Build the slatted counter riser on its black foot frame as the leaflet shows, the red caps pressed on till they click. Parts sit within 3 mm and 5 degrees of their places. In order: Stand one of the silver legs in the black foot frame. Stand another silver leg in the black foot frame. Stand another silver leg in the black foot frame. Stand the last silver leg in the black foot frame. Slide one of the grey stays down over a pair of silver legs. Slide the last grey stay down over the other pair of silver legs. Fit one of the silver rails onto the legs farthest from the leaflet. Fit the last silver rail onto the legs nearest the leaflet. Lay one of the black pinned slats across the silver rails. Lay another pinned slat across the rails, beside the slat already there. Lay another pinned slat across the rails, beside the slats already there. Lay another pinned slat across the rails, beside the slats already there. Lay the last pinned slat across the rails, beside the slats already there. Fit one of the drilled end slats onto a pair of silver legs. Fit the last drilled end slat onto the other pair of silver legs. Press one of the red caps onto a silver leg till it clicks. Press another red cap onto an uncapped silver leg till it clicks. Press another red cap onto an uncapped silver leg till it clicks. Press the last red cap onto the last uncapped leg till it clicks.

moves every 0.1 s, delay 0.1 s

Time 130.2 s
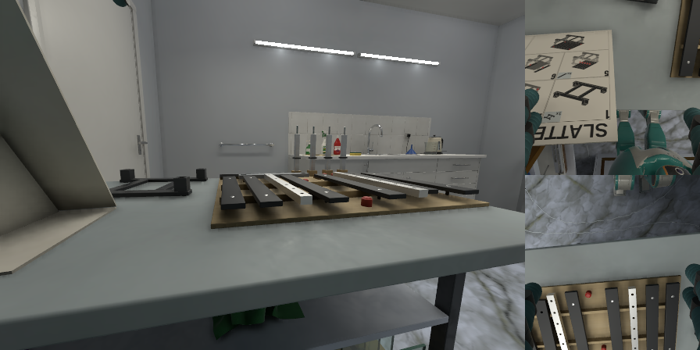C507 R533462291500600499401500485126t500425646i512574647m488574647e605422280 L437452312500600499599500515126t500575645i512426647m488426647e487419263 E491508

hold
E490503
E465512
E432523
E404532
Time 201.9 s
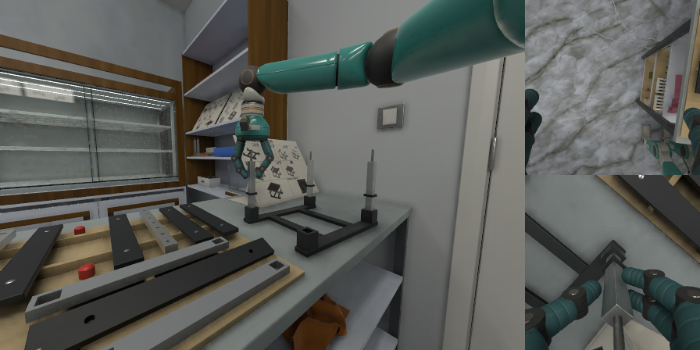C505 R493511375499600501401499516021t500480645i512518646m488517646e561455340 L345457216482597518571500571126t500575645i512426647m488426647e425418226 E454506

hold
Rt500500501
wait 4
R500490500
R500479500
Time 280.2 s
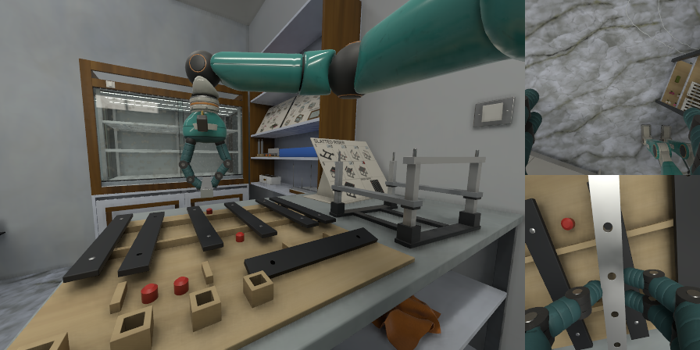C505 R471513353500600501403500476015t500484645i512516646m488516646e543459341 L345457216482597518571500571126t500575645i512426647m488426647e425419226 E454506

R542474517500516499500e534487496
R543475517500517499500
R544477518500517500500
R545480518500517500500
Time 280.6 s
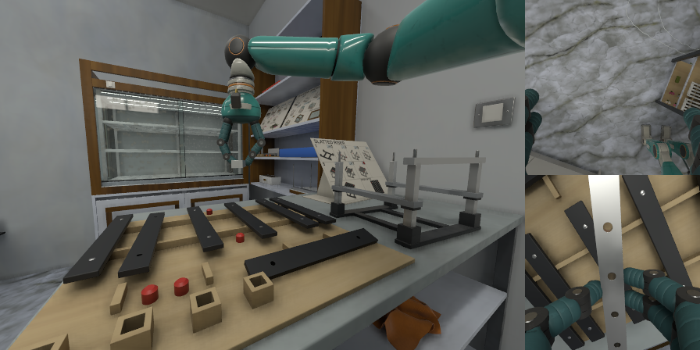C505 R490501361500600500400500502015t500484645i512516646m488516646e559454339 L345458216482597519571500570126t500575645i512426647m488426647e426419226 E454506

R545480518500517499500
R546481519500517499500
R546483519500518500500
R547485519500518500500
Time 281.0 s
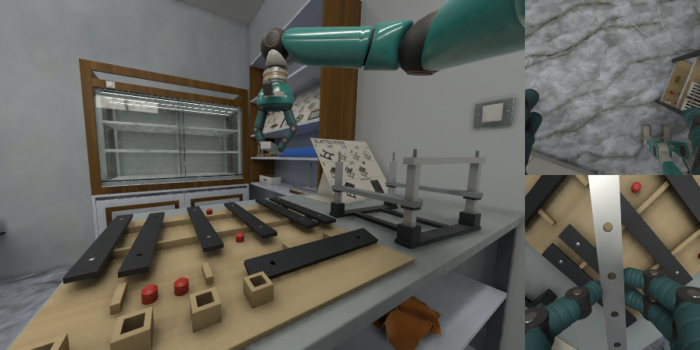C505 R510493369500600501404500528015t500484645i512516646m488516646e573451335 L345458216482597519571500571126t500575645i512426647m488426647e425419226 E454506

R547486519500518500500
R547488519500518500500
R548489520500518499500
R548491520500518499500
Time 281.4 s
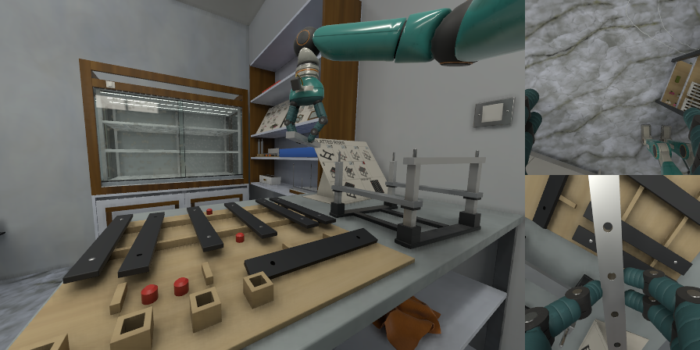C505 R531487377500600500415500553015t500484645i512516646m488516646e584449330 L345458216482597519571500571126t500575645i512426647m488426647e425419226 E454506

R548493519500518500500
R548495520500519500500
R548497520500519499500
R547500520500518499500
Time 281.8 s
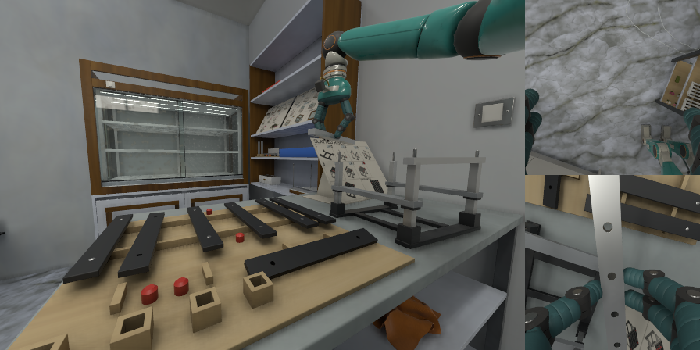C505 R553484386500600500434500575015t500484645i512516646m488516646e590448326 L345458216482597519571500571126t500575645i512426647m488426647e425419226 E454506

R547502520500518499500
R544505518500517500500
R540508516500515500500
R530509512501511499500
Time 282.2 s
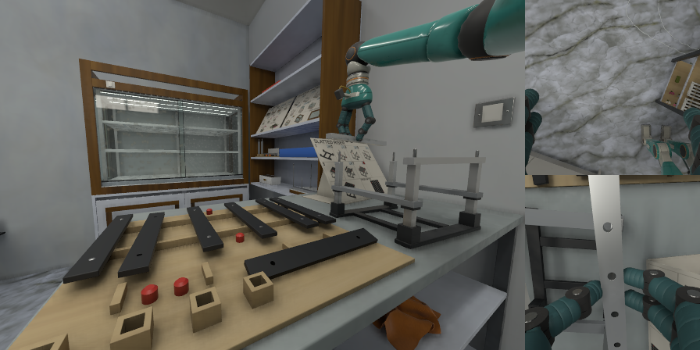C505 R573485394500600499456501590015t500484645i512516646m488516646e592449325 L345458216482597518571500571126t500575645i512426647m488426647e425419226 E454506

R518509508501507499500
R508505504
hold
hold
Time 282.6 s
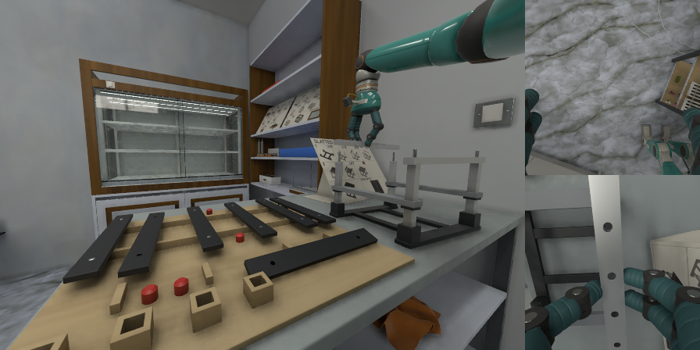C505 R581488397501600500465500593015t500484645i512516646m488516646e591450326 L345458216482597518571500571126t500575645i512426647m488426647e425419226 E454506

hold
hold
R500501500500501499500
R500502500501501499500
R500503500501501499500
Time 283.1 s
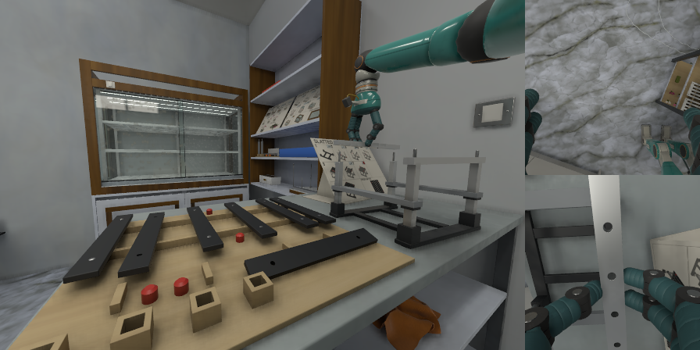C505 R581489397502600500465501594015t500484645i512516646m488516646e592450326 L345458216482597518571500571126t500575645i512426647m488426647e425419226 E454506

R500503499501501499500
R500503500501501499500
R500502500501501499500
R500503500501500499500
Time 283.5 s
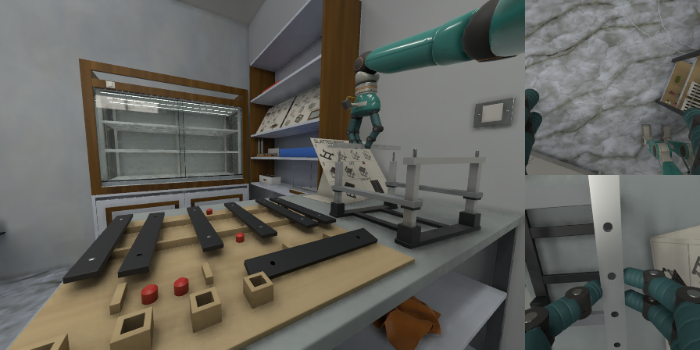C505 R581490397503600502467500594015t500484645i512516646m488516646e593449325 L345458216482597518571500571126t500575645i512426647m488426647e425419226 E454506

R500504500501500499500
R500504500
R500504500
R500505500
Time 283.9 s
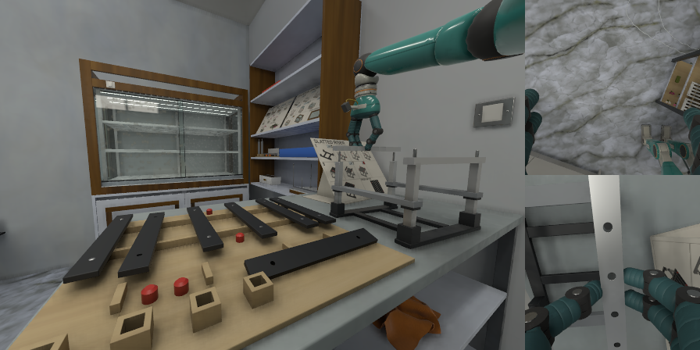C505 R581492397504600503467499594015t500484645i512516646m488516646e594449324 L345458216482597518571500571126t500575645i512426647m488426647e425419226 E454506

R500505500
hold
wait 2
R500501500
R500503500
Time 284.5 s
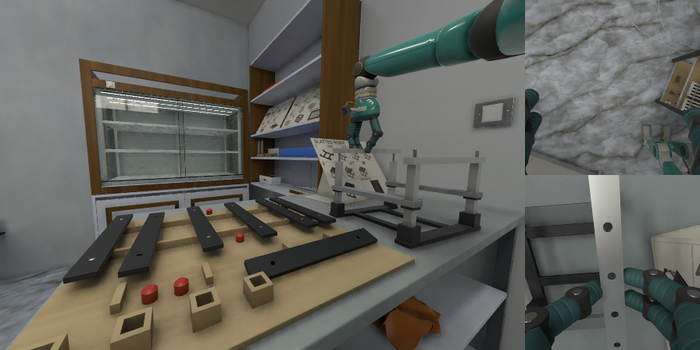C505 R581494397504600503467499594015t500484645i512516646m488516646e594449324 L345458216482597518571500571126t500575645i512426647m488426647e425419226 E454506

R500505500
R500505500
R500505500
R499504500
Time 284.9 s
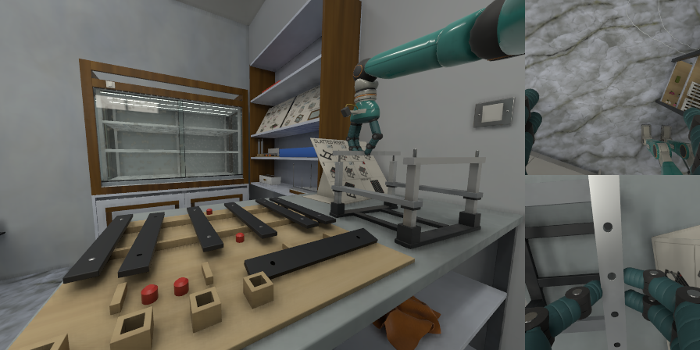C505 R581496397504600503467499594015t500484645i512516646m488516646e595449323 L345458216482597518571500571126t500575645i512426647m488426647e425419226 E454506

R499504500
R500505500
R501505499
R501505499
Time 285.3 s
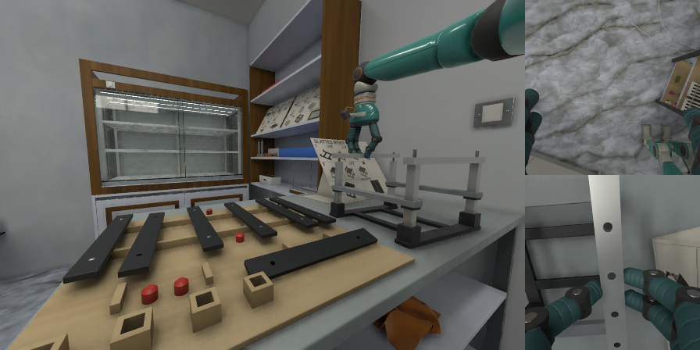C505 R580498397504600503467499594015t500484645i512516646m488516646e595450323 L345458216482597518571500571126t500575645i512426647m488426647e425419226 E454506

R500505500
R499505500
R500503500
R500501500
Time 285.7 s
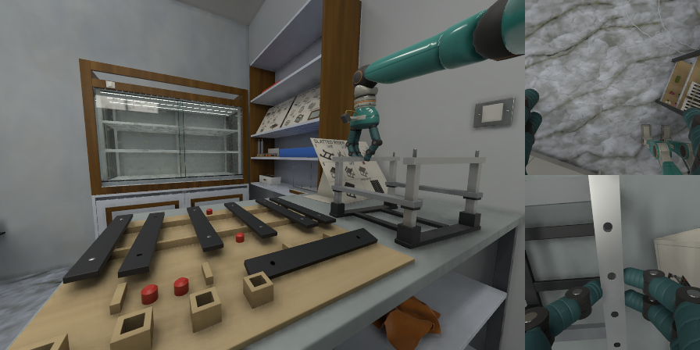C505 R581500397504600503467499594015t500484645i512516646m488516646e595450323 L345458216482597518571500571126t500575645i512426647m488426647e425419226 E454506

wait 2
Rt500510497i500492498m500491497
Rt500503499i500497499m500497499
Rt500499500i500501500m500501500
Rt500498500i500502500m500502500
Rt500497500i500503500m500503500
Rt500496500i500504500m500504500
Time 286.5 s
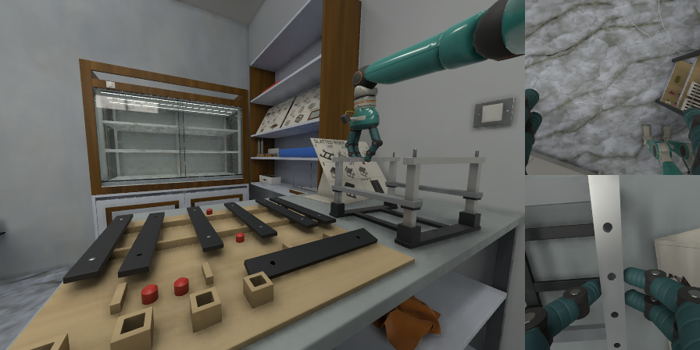C505 R581500397504600503467499594019t500482645i512518646m488518647e596450323 L345458216482597518571500571126t500575645i512426647m488426647e425419226 E454506

Rt500495500i500504500m500504500
hold
Ri500502500m500502500
hold
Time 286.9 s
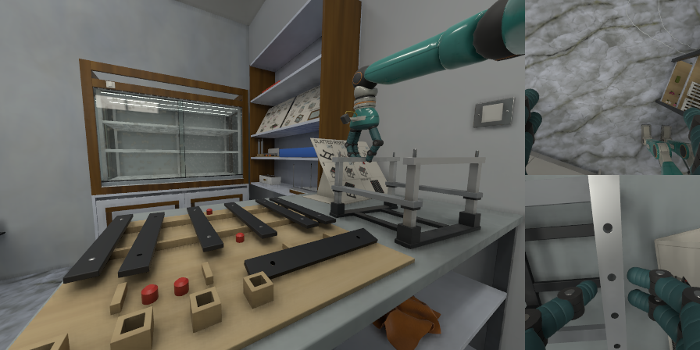C505 R581500397504600503467499594028t500477645i512522646m488522647e596450323 L345458216482597518571500571126t500575645i512426647m488426647e425419226 E454506

Ri500501500
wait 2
R501490500t500493500i500507500m500506500
R500480500
R496478498500498500500
R491480496500495500500i500502500
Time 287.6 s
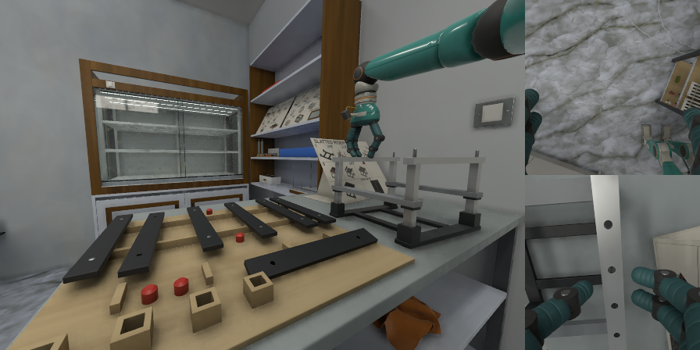C505 R581496397504600503467499594038t500472645i512527646m488526647e595449323 L345458216482597518571500571126t500575645i512426647m488426647e425419226 E454506

R482483493500490500500
R474486490500486500500
R469490489500483500500
R467492488499482500500
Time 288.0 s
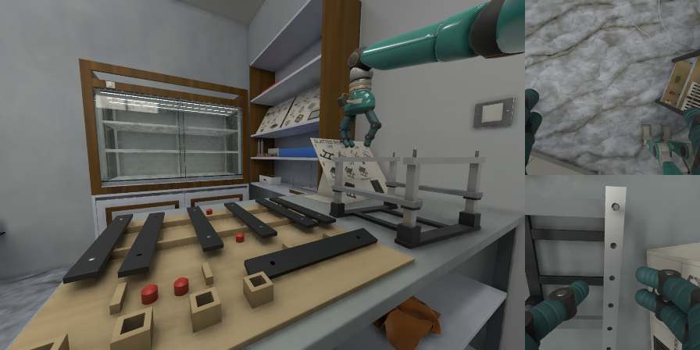C505 R573488394503600503454499589042t500470645i512529646m488528647e594449323 L345458216482597518571500571126t500575645i512426647m488426647e425419226 E454506

R467495488499481500500
R467498488500482500500
R467500488499482501500
R467501488499482501500
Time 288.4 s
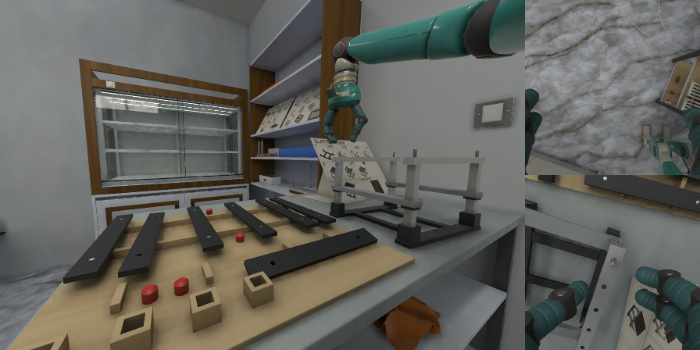C505 R558486389503600504431499572042t500470645i512529646m488529647e593449324 L345458216482597518571500571126t500575645i512426647m488426647e425419226 E454506

R466503488499482500500
R467505488499482500500
R467507488500481501500
R467508488500481501500
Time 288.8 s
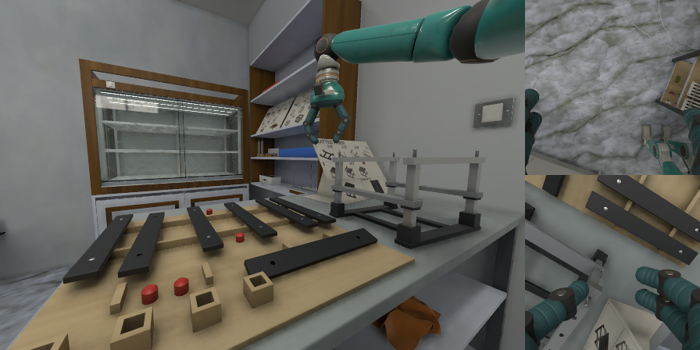C505 R543487384502600503414500550042t500470645i512529646m488529647e589450327 L345458216482597518571500571126t500575645i512426647m488426647e426419226 E454506

R467510488499482500500
R466512488499482500500e486501508
R466514488499482500500
R467515488500482500500
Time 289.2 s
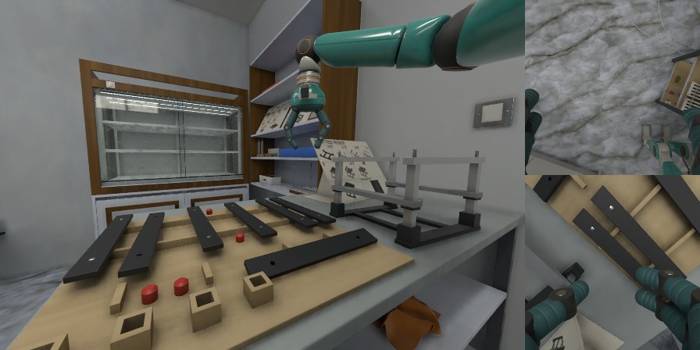C505 R528492378500600502403500524042t500470645i512529646m488529647e584451330 L345458216482597518571500571126t500575645i512426647m488426647e425419226 E454506

R467518488500482500500
R467519488499482500500
R467522488499482500500
R466525489499482500500
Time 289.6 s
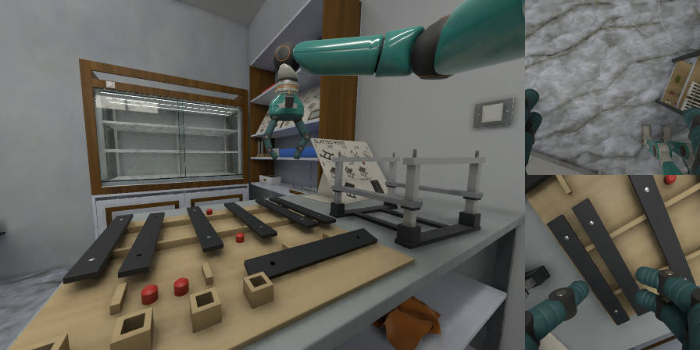C505 R514500373500600501400500496042t500470645i512529646m488529647e577453334 L345458216482597518571500571126t500575645i512426647m488426647e425419226 E454506

R466529489500482500500
R468533489500482500500
R471534489500484500500
R476534491500487500500
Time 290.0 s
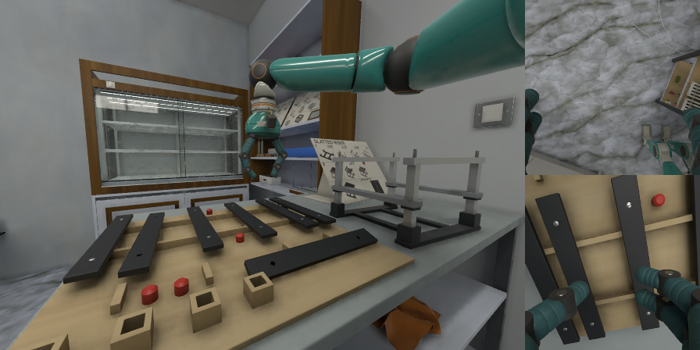C505 R499512368500600501405500469042t500470645i512529646m488529647e568459339 L345458216482597518571500571126t500575645i512426647m488426647e426419226 E454506

R484528495500491500500
R492521498500496500500e493505502
R497511499
hold
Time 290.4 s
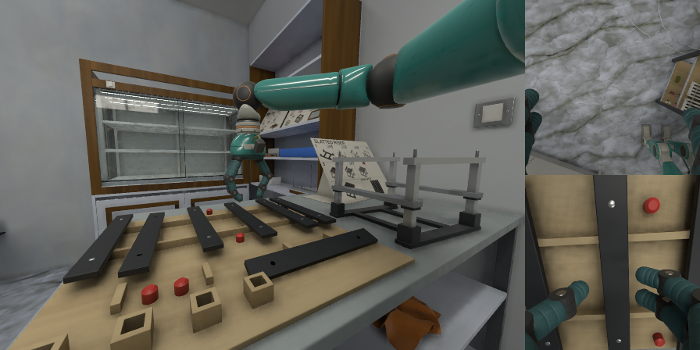C505 R491525365501600500410501456042t500470645i512529646m488529647e562464341 L345458216482597518571500571126t500575645i512426647m488426647e426419226 E454506

hold
hold
R500507500
R500515501500499501500
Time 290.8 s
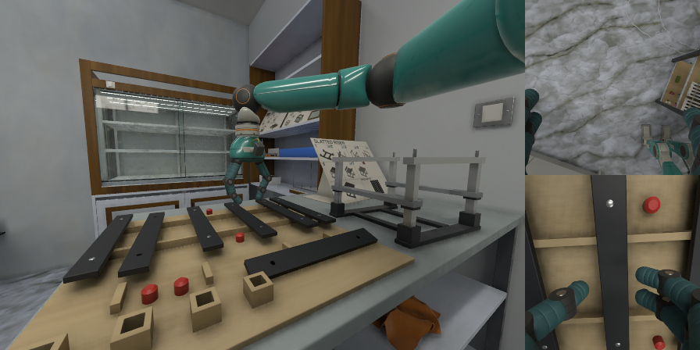C505 R491526365500600501410501456042t500470645i512529646m488529647e562464341 L345458216482597518571500571126t500575645i512426647m488426647e425419226 E454506

R500521501
R500523500
R499520499
R500515500
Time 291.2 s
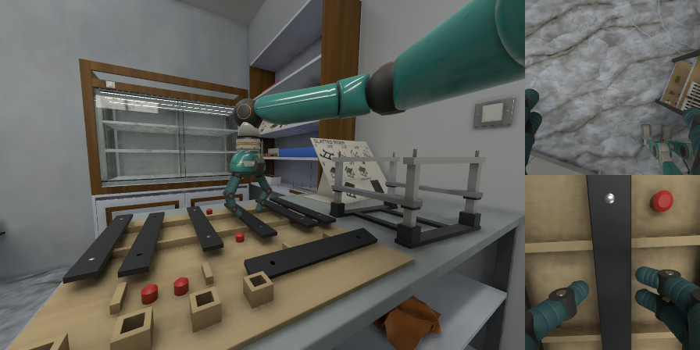C505 R491535365500600500411500455042t500470645i512529646m488529647e562467341 L345458216482597518571500571126t500575645i512426647m488426647e425419226 E454506

R500507500
R500502500
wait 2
Rt500503500i500496500m500496500
Rt500504500m500495500
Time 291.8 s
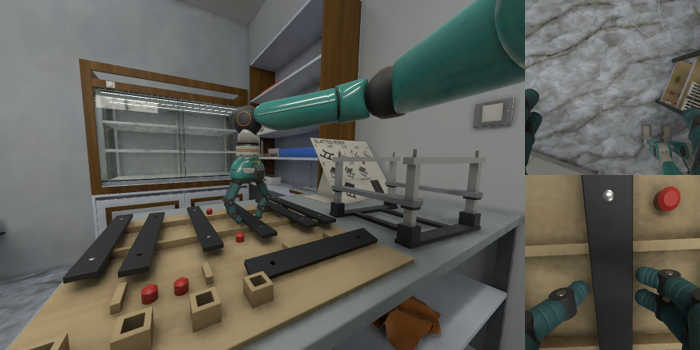C505 R491538365499600501411500455042t500470645i512529646m488529647e562469341 L345458216482597518571500571126t500575645i512426647m488426647e425419226 E454506

Rt500504500i500496500m500495500
Rt500504500i500496500m500495500
Rt500504500i500496500m500498500
Rt500499500i500496500m500500499
Rt500504499i500498499m500496499
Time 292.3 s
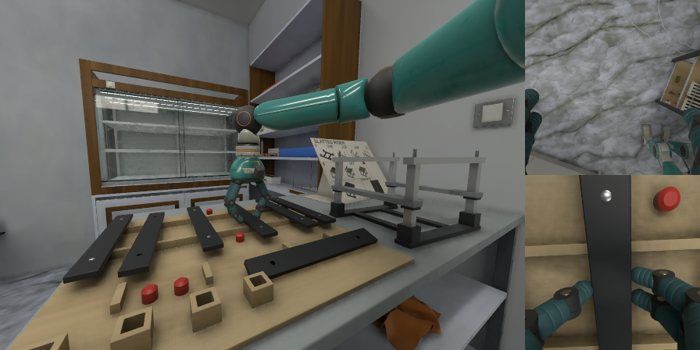C505 R491538365499600500411500455033t500474645i512524647m488524647e562469341 L345458216482597518571500571126t500575645i512426647m488426647e425419226 E454506

Rt500509497i500494498m500492497
Rt500514496i500492497m500489497
hold
Ri500491498
hold
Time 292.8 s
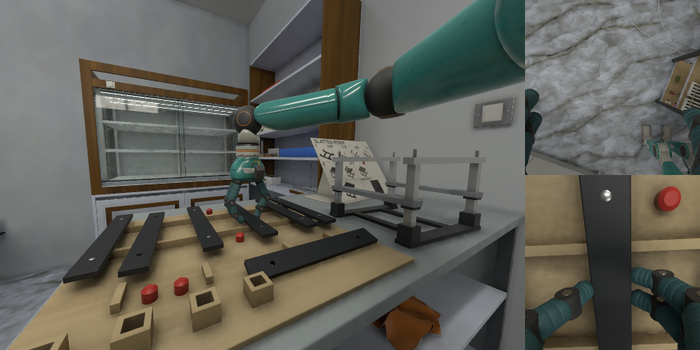C505 R491538365500600500411500455031t500475645i512523646m488523646e562469341 L345458216482597518571500571126t500575645i512426647m488426647e425419226 E454506

hold
R500490500
R502477500
R509465501
R518459501
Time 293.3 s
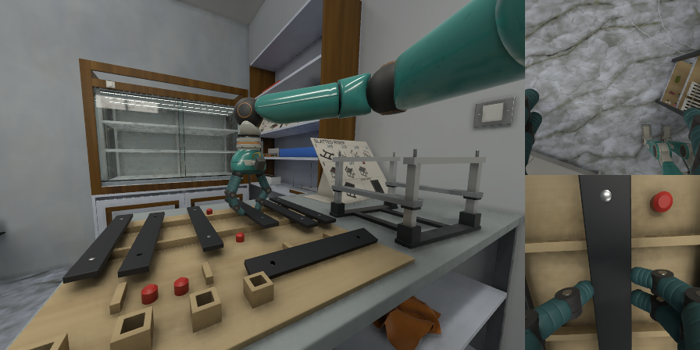C505 R492531365500600500411500455031t500475645i512523646m488523646e563467341 L345458216482597518571500571126t500575645i512426647m488426647e426419226 E454506

R528458502499501500500
R534460503
R539463504500501499500
R542465504500501499500
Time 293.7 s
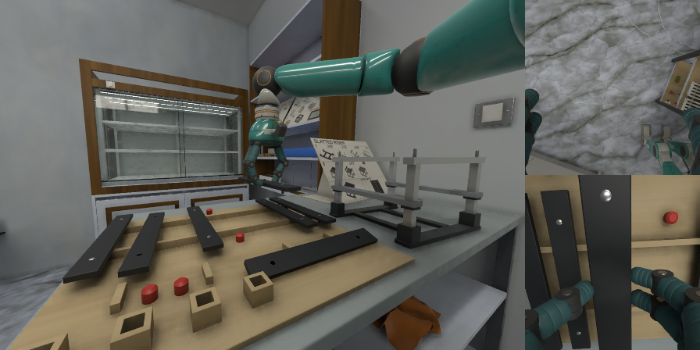C505 R505513366499600500410499456031t500475645i512523646m488523646e572459337 L345458216482597518571500571126t500575645i512426647m488426647e425419226 E454506

R543468504500501500500
R545471505500501500500
R547474505499501500500
R548476505499501500500
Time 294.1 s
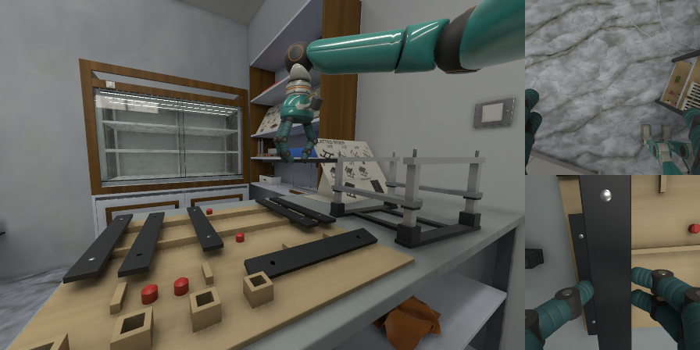C505 R524499368499600500410500457031t500475645i512523646m488523646e586452330 L345458216482597519571500570126t500575645i512426647m488426647e425419226 E454506

R548478505500502500500
R549479505
R550482505500501499500
R551484505500501499500
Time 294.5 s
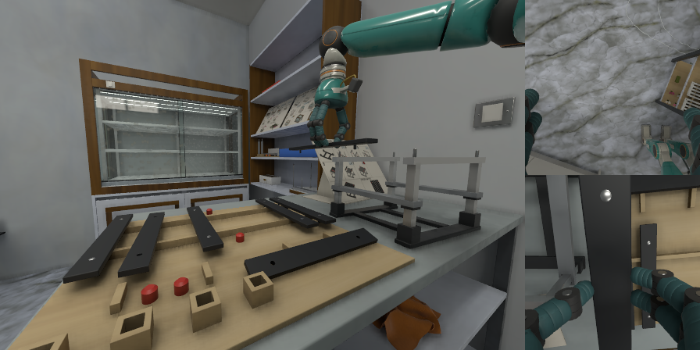C505 R546489371499600500409499459031t500475645i512523646m488523646e598447320 L345458216482597519571500571126t500575645i512426647m488426647e425419226 E454506

R552487505e518496480
R552489505500502500500
R552491506
R553493505
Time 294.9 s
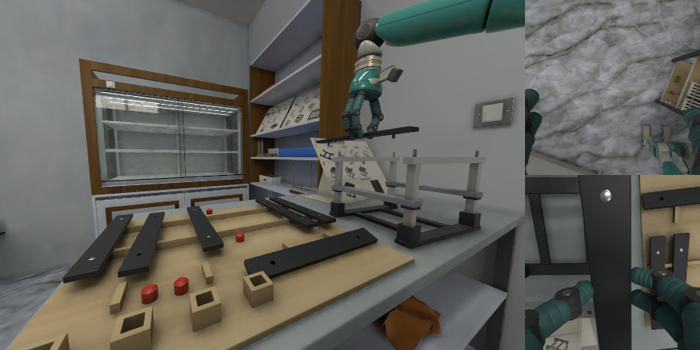C505 R569484373499600500408499461031t500475645i512523646m488523646e605444311 L345458216482597518571500571126t500575645i512426647m488426647e425419226 E454506

R553497505500501499500
R553499506500502499500
R553503506500502500500
R552506506
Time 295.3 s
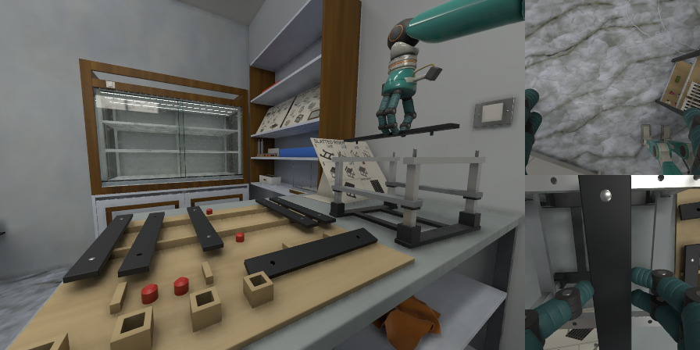C505 R593483375500600499407499463031t500475645i512523646m488523646e609442305 L345458216482597519571500571126t500575645i512426647m488426647e425419226 E454506

R549510505500501499500
R543513504500501499500
R530514503
R517513502501501500500
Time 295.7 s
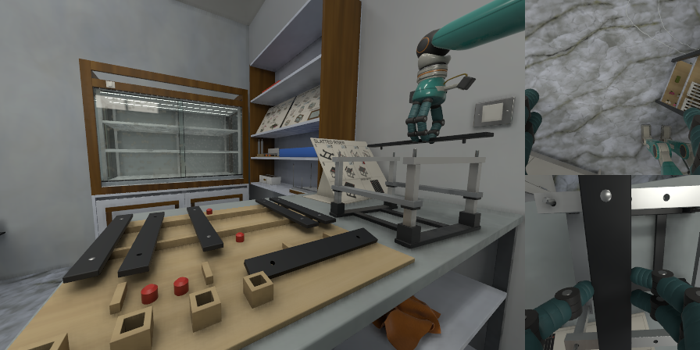C505 R613487377500600499407499464031t500475645i512523646m488523646e610443303 L345458216482597518571500571126t500575645i512426647m488426647e425419226 E454506

R508508501
hold
R499500500500500499500
hold
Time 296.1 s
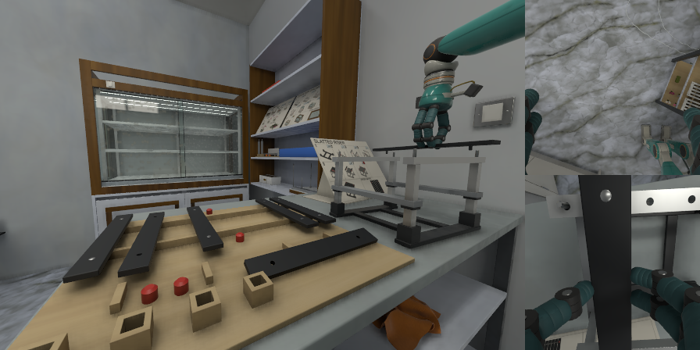C505 R617490377500600500406500465031t500475645i512523646m488523646e611443303 L345458216482597518571500571126t500575645i512426647m488426647e425419226 E454506

hold
hold
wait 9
R500501501501500500500
R500503501502500501500
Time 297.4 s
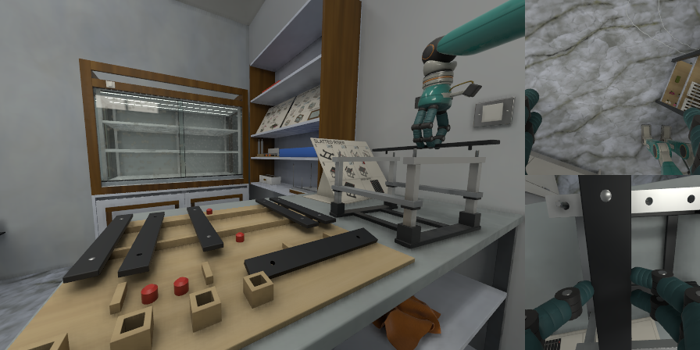C505 R616490377500600500406500465031t500475645i512523646m488523646e611443303 L345458216482597518571500571126t500575645i512426647m488426647e425419226 E454506

R500504500502500501500
R500505500
R500505500501500500500
R500505500
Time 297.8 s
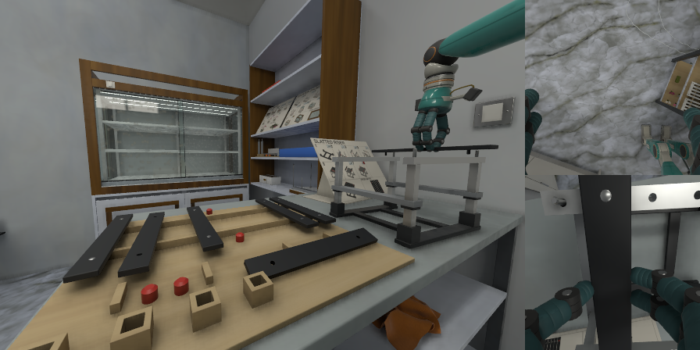C505 R616493377500600502406500465031t500475645i512523646m488523646e612443302 L345458216482597518571500571126t500575645i512426647m488426647e425419226 E454506

R500505500
R500505500
R500505500
R500505500
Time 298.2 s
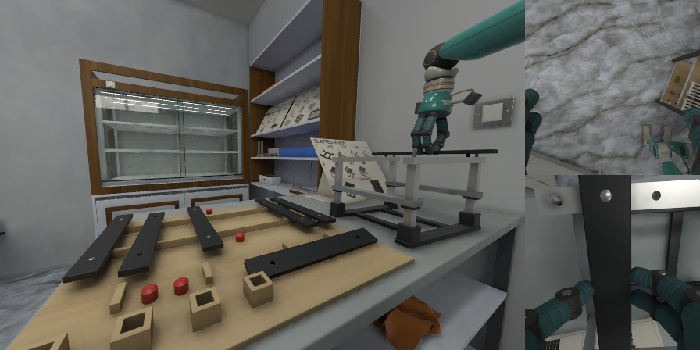C505 R616495377500600502406500465031t500475645i512523646m488523646e612443301 L345458216482597518571500571126t500575645i512426647m488426647e425419226 E454506

R500505500
R500505500i500491497m500491498
hold
R500499500
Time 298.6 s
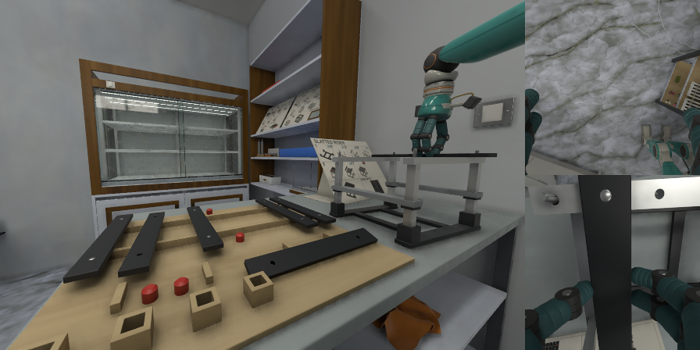C505 R616497377500600503406500465031t500475645i512523646m488523646e612444301 L345458216482597519571500571126t500575645i512426647m488426647e426419226 E454506

hold
hold
R500500500
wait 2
Rt500508498i500494499m500494499
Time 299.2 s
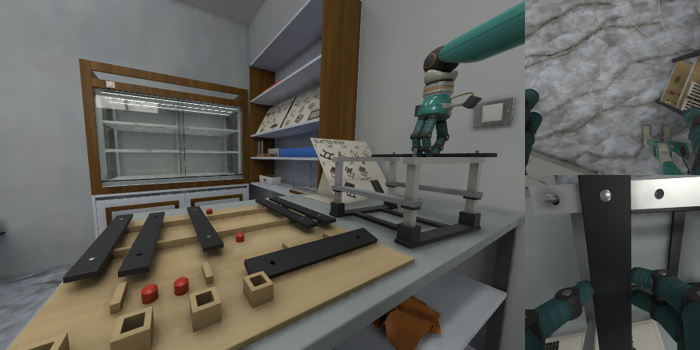C505 R616496377500600502406500465033t500474645i512524646m488524647e612444301 L345458216482597518571500571126t500575645i512426647m488426647e425419226 E454506

Rt500501500i500499500m500499500
Rt500499500i500501500m500501500
Rt500497500i500502500m500502500
Rt500497500i500503500m500503500
Rm500503500
Ri500503500m500503500
hold
Rt500499500i500502500m500502500
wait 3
R500490500
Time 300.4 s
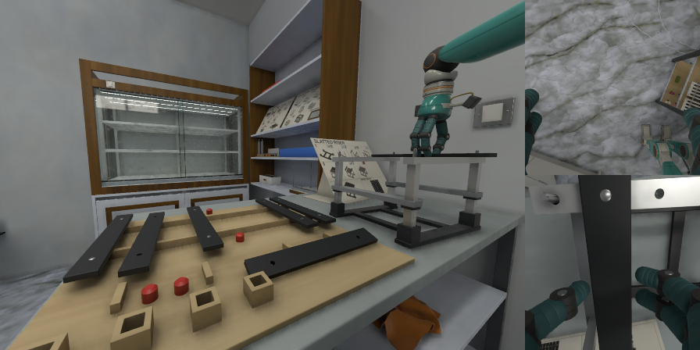C505 R616497377500600502406500465042t500470645i512529646m488529647e612444301 L345458216482597518571500571126t500575645i512426647m488426647e425419226 E454506

R499481499
R492481498
R482486497
R468493495
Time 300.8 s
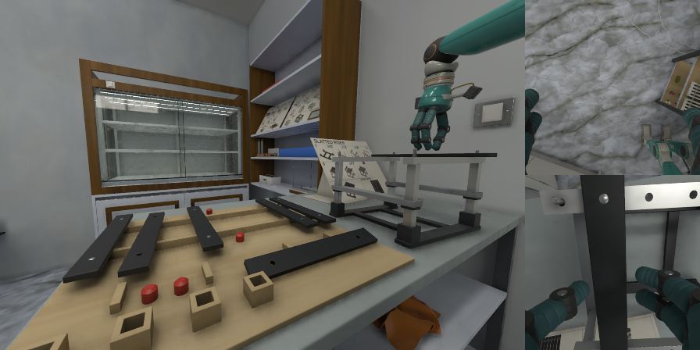C505 R615490377500600503406500465042t500470645i512529646m488529647e612443301 L345457216482597518571500571126t500575645i512426647m488426647e425419226 E454506

R456499493500499500500
R450502491
R449504490499499500500
R449506491499499500500
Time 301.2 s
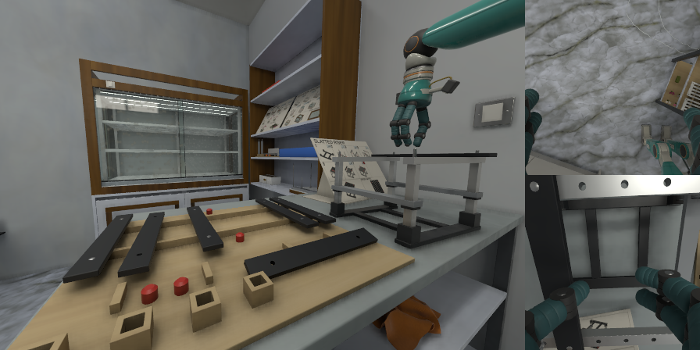C505 R597489374500600503407501464042t500470645i512529646m488529647e612441300 L345458216482597518571500571126t500575645i512426647m488426647e425419226 E454506

R448507491
R448507491500499501500
R448507491500498501500
R448508491499498500500
